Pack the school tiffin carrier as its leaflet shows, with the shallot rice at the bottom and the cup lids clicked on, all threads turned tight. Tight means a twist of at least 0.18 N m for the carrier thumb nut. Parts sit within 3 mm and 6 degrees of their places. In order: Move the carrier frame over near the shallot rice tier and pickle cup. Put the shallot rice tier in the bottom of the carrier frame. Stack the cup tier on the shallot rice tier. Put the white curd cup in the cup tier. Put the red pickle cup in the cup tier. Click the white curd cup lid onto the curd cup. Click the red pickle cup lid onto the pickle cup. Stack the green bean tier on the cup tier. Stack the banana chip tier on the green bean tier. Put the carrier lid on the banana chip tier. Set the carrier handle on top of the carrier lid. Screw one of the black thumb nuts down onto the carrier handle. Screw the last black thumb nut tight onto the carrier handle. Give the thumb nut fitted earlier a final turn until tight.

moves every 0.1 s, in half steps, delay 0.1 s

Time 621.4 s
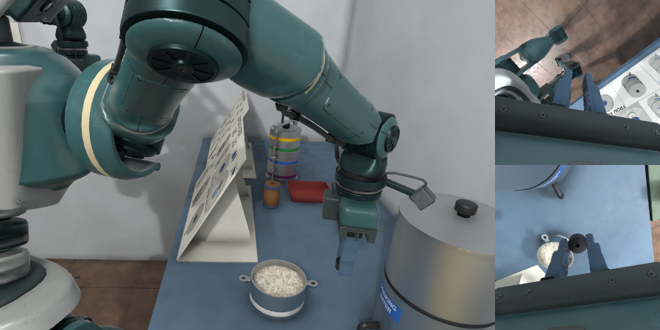C522 R544585362501600499488499401026e492497316 L400552458500600500582500557018e326488470

R488448601500450500500
R488444597500452500500
R490442598500452500500
R494450600502452500500
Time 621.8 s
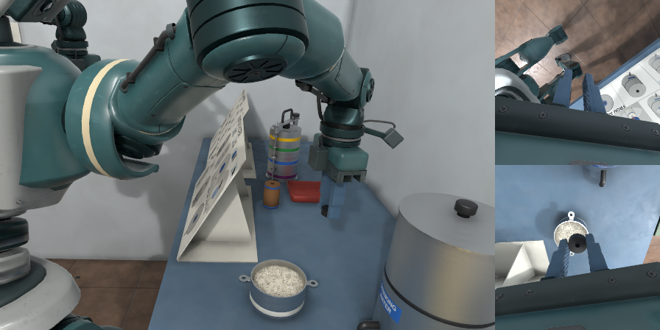C522 R541571387501600499529499404026e504498324 L400552458500600500582500557018e326488470

R496458604502452500500
R497466607500454500500
R499470611500456500500
R501478595500464500500
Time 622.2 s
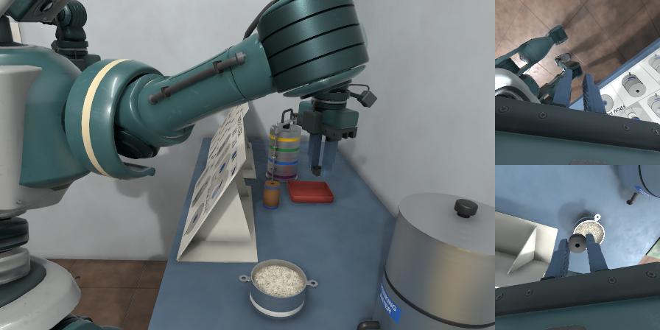C522 R540563411500600500560499420026e521505338 L400552458500600500582500557018e326488470

R502488571502476500500
R502490559502482500500
R500490555500482498500
R503492553500484500500
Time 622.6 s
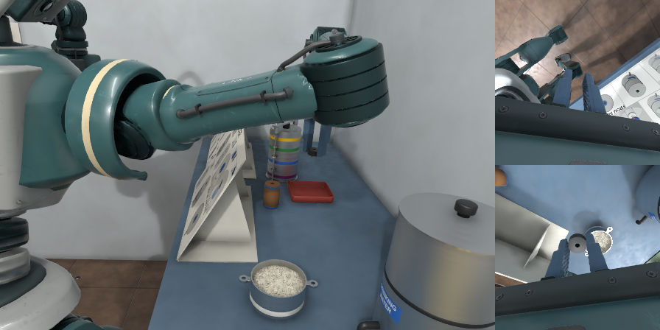C522 R541560424500600500572499431026e531515351 L400552458500600500582500557018e326488470

R503494553502486500500
R501492553502486500500
R497492552502486500500
R497494548502488500500
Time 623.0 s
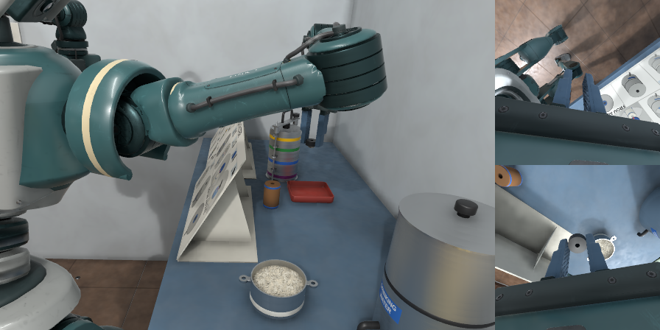C522 R541559434500600500578500438026e532510358 L400552458500600500582500557018e326488470

R499496534500492500500
R499498518
hold
hold
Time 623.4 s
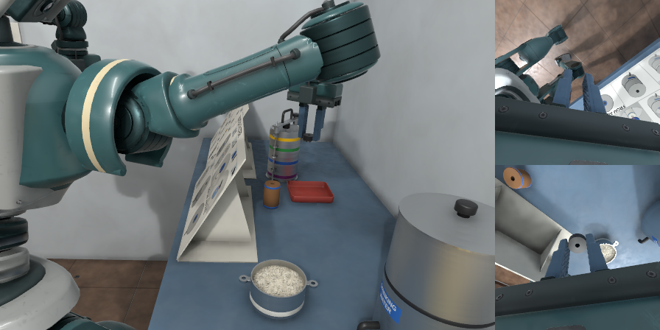C522 R541559440500600500581500442026e531503366 L400552458500600500582500557018e326488470

hold
B503500501
B511502504
R502500500 B522504509
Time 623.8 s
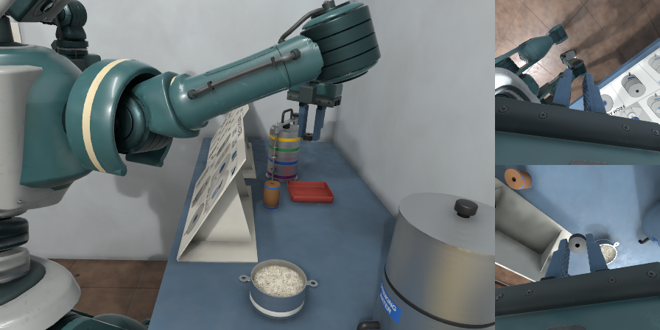C522 R541558441500600500581500442026e531503366 L400552459500600500582500557018e326488470

R501500504500500500500 B534506515
B545508519
R500502502 B554510523
B560511525
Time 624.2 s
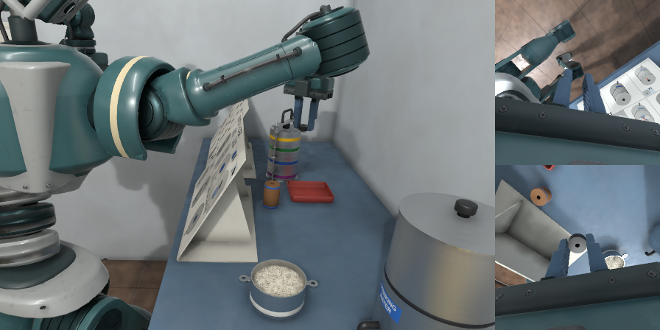C522 R541558463500600500584500446026e534503385 L398552475500600500579500561018e325488481

B562511526
B562511526
B561512526
B556511524
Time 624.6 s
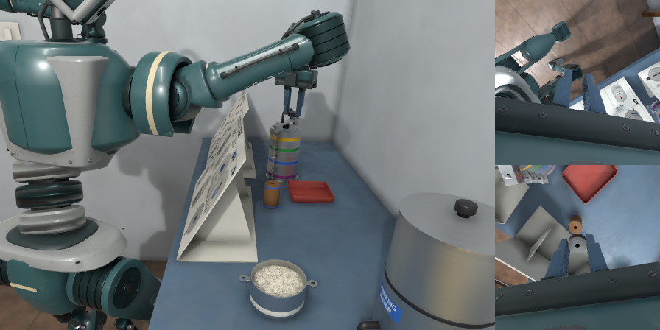C522 R537559506500600500588500453026e537503431 L394552505500600500574500568018e320488506

B550509522
B540507518
B529505513
B518503507
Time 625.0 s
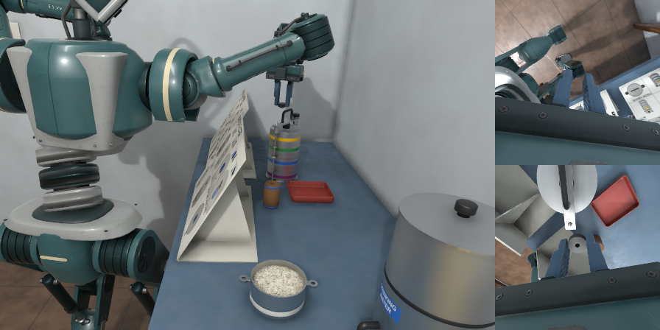C522 R532559532500600500591500458026e537503457 L390552523500600500570500572018e316488520

hold
hold
hold
hold
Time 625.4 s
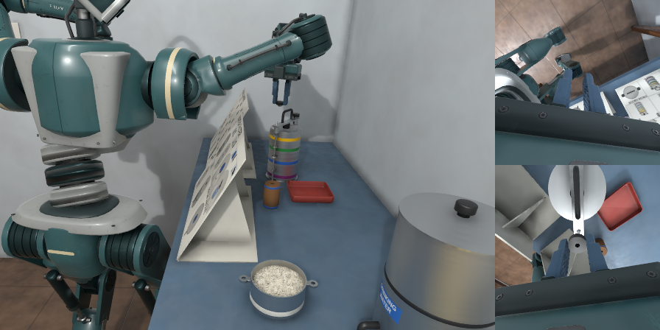C522 R532558533500600500591500459026e537503459 L390552524500600500570500572018e316488521

hold
hold
hold
R496520492
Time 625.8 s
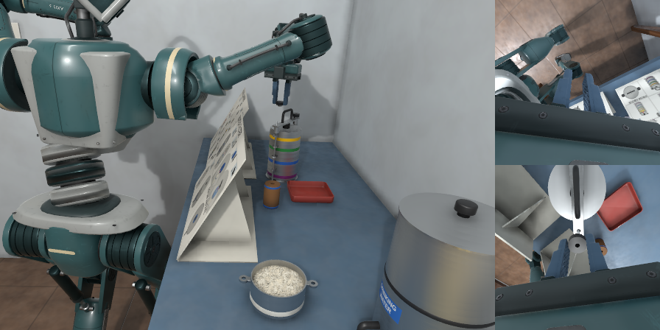C522 R532559534500600500591500459026e537503459 L390552524500600500570500572018e316488521

R492540487
R492552487
R496550492
R499540496
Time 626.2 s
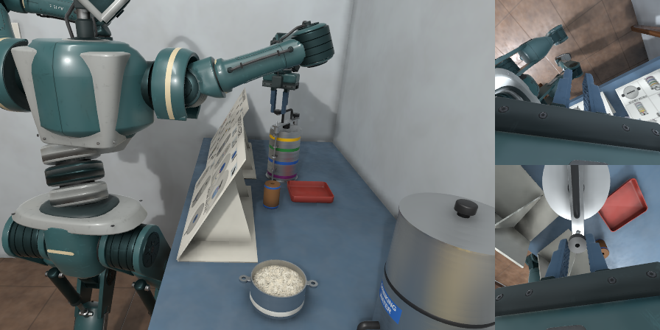C522 R531567531500600500591500459026e539507457 L390552524500600500570500572018e316488521

R498526499
R500520500
R500518500
R500512500
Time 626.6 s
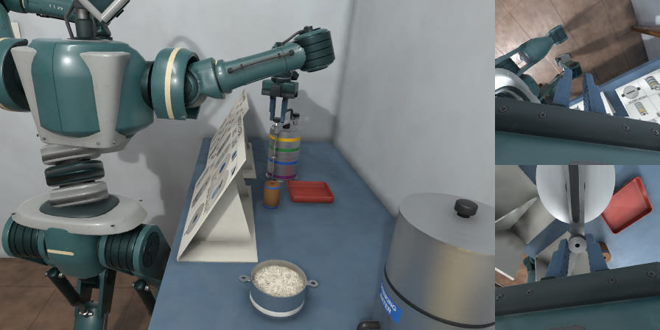C522 R531573531500600500591500459026e540510457 L390552524500600500570500572018e316488521

hold
hold
R500500500
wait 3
R502502501500546500500
R503504499500594500500
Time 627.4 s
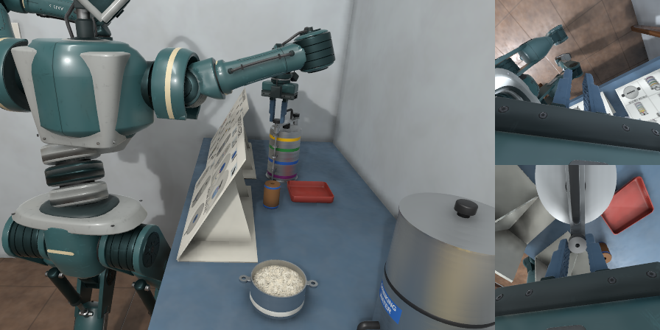C522 R530573531500600500589500455026e540510457 L390552524500600500570500572018e316488521

R503504499500612500500
R503504499499614502500
R503504499499614502500
R501504498497612501500
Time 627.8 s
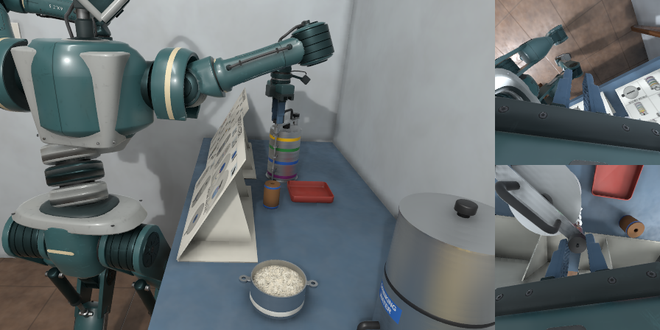C522 R530573531500600501528501404026e539507457 L390552524500600500570500572018e316488521

R501504498498612499500
R501504498497614501500
R501504498497612501500
R501504498497612501500
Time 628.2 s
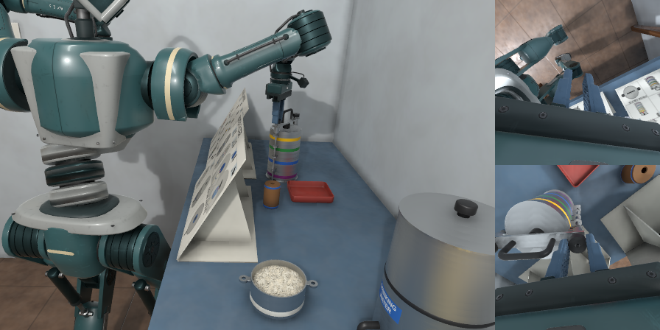C522 R531573531500600501439500421026e536500458 L390552524500600500570500572018e316488521

R501504498497612501500
R501504498497614501500
R499504497497614501500
R499506497497612501500
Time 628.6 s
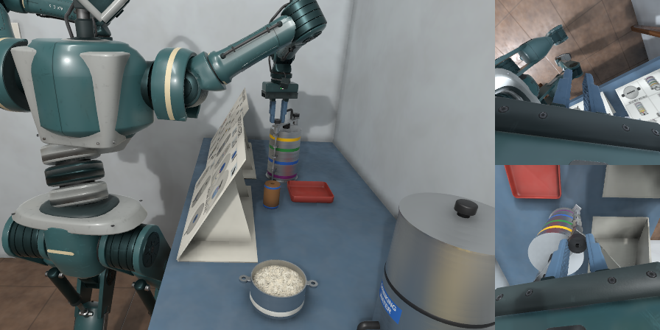C522 R531573531500600501400500493026e531493460 L390552524500600500570500572018e316488521

R499506497497614501500
R499506497497612501500
R499506497497612501500e478474515
R498506499497610501500e488488511
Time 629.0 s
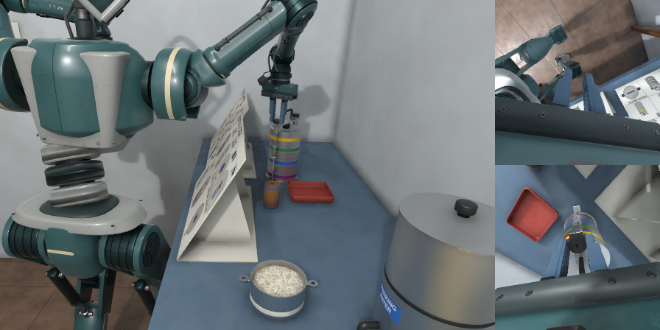C522 R531573531501600501428500570026e526485463 L390552524500600500570500572018e316488521

R498506499499612502500e495496507
R498506499499612502500e501500503
R498506499499612504500e503502503
R498506499499612504500e501502503
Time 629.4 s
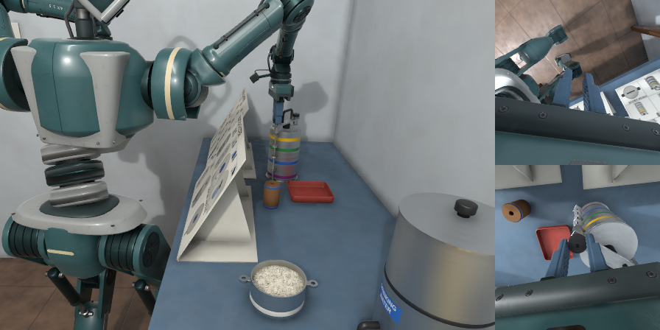C522 R531573531500600501504499600026e525484464 L390552524500600500570500572018e316488521

R500506500499612502500e499502504
R500506500497612501500e501504503
R500506500497612501500
R500506500499604502500e480478516
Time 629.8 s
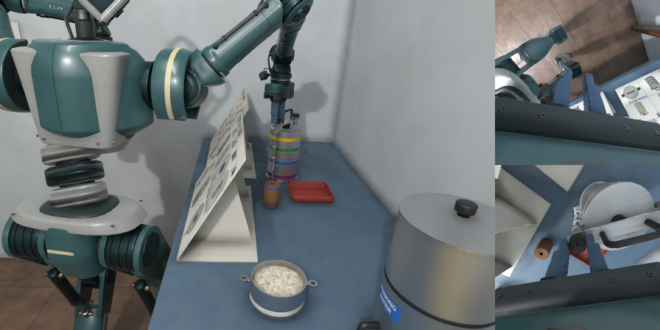C522 R531573531500600500577500564026e523483465 L390552524500600500570500572018e316489521

R500506500499566502500
R500506500499524502500
hold
hold
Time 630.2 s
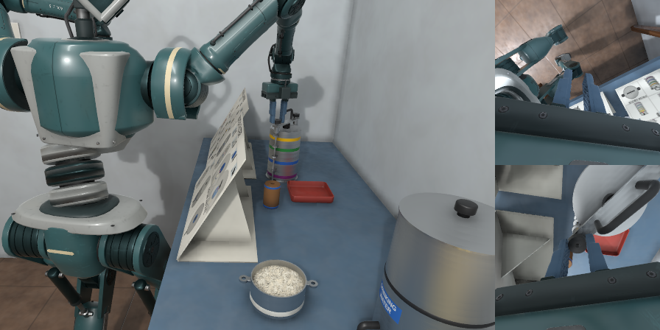C522 R531573531500600501592500539026e521481466 L390552524500600500570500572018e316488521

R500500500500500500500
hold
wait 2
R500504500500450500510
R500506500500402500508
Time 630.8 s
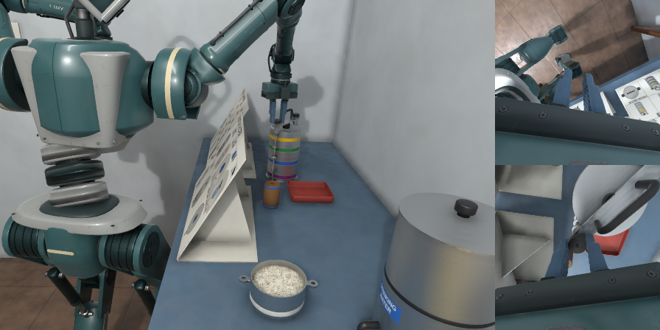C522 R531573531500600500586499551026e523482466 L390552524500600500570500572018e316488521

R501506498500386500500
R500500500500384500500
R497498501500384500500
R500500500502384501500
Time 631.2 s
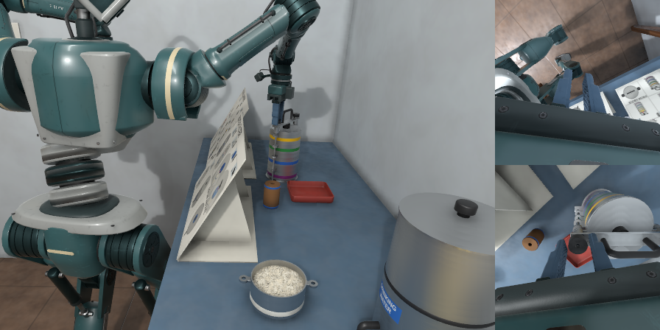C522 R530574531500600500528500596034e528488462 L390552524500600500570500572018e316488521

R502500501503386499500
R502500501503386499500
R500500500501386498500
R500500500500386500500
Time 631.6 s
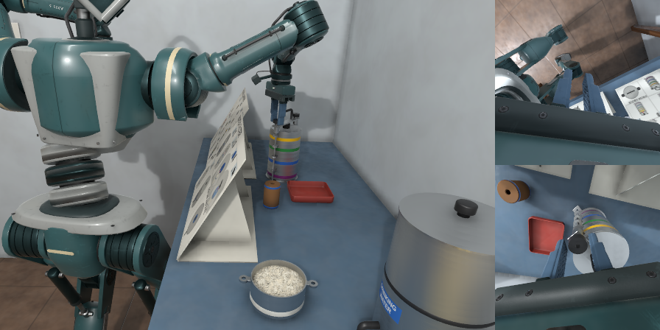C522 R531574531500600500446500584034e534497459 L390552524500600500570500572018e316488521

R500500500500384500500
R500500500500384500500
R500500500501386498500
R500500500503386499500
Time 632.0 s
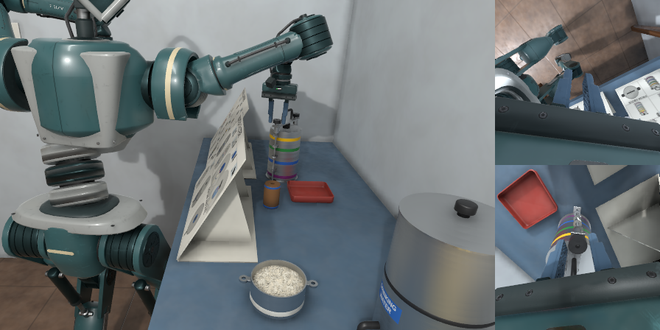C522 R531574531500600500401500514034e537503458 L390552524500600500570500572018e316488521

R500500500502384501500
R500500500500384500500
R500500500500386500500
R500500500500386500500
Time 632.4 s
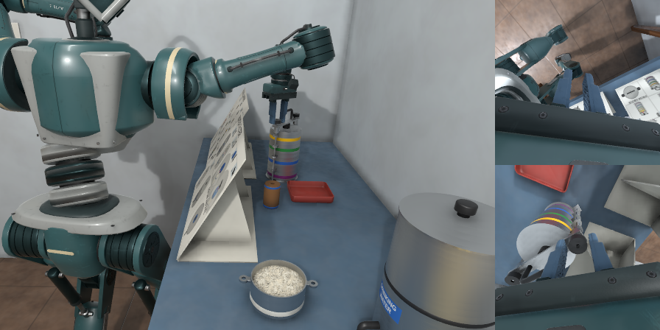C522 R531574531500600500432500426034e540510457 L390552524500600500570500572018e316488521

R500500500500384500500
R500500500501384498500
R500500500503386499500
R500502500502386501500
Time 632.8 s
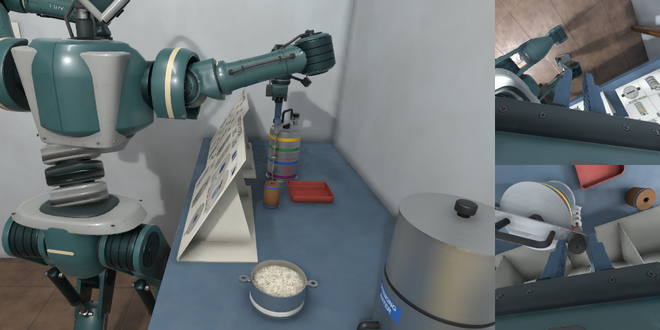C522 R530574531500600500512500401034e541513457 L390552524500600500570500572018e316488521

R500500500500386500500
R500500500500384500500
R500500500501384498500
R500500500501400498486
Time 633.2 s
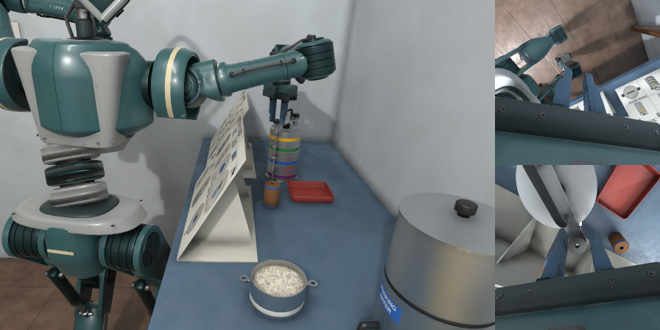C522 R531574531500600500577501436034e541515457 L390552524500600500570500572018e316488521

R500500500500480500500
R500500500499564502500
R500502500499604502500e499498502
R500502500500612500500
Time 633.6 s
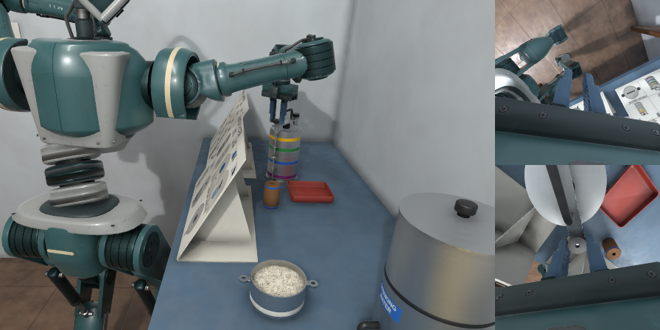C522 R530574531500600500568500426025e541515457 L390552524500600500570500572018e316488521

R501502498497612501493
R501502498499612502504
R501502498500612500500
R500502500497612501500
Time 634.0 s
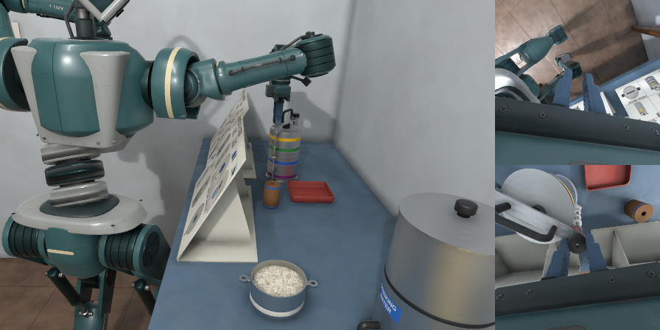C522 R530574531500600501501501400025e541513457 L390552524500600500570500572018e316488521

R500502500497614501500e497488503
R501502498500612500500
R501502498500612500500
R501502498497612501500
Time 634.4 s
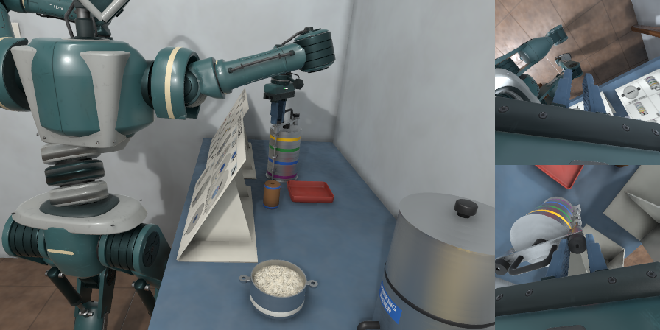C522 R530574531500600501426500432025e540510457 L390552524500600500570500572018e316488521

R501502498497612501500
R501502498497612501500
R500502500499612502500
R500502500499612502500
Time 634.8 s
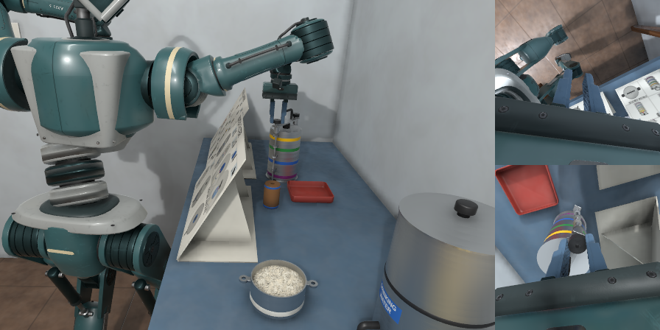C522 R530574531500600500400500510025e538505457 L390552524500600500570500572018e316488521

R501502498497612501500
R501502498497612501500
R500502500497612501500
R500502500497612501500e484474509
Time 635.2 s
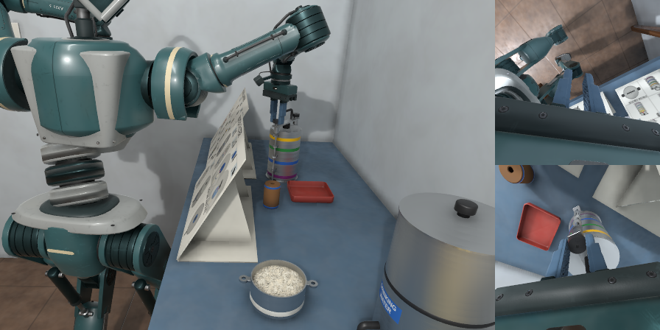C522 R531574531500600500449500586025e534497459 L390552524500600500570500572018e316488521

R500502500500612500500
R500504500498612499500
R500504500497612501500
R500504500499612502500
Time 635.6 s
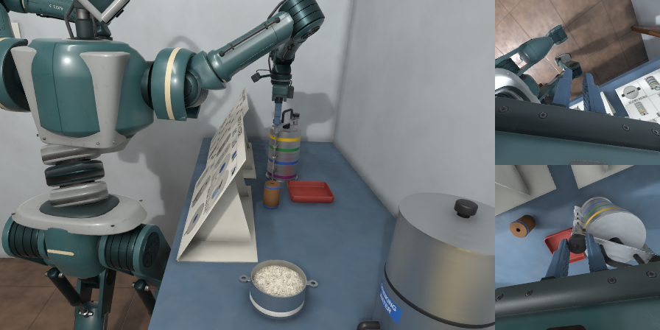C522 R531574531500600500530500595025e530490462 L390552524500600500570500572018e316488521

R500504500497612501500
R500504500497612501500
R500504500497612501500
R500504500498604499500e469470523
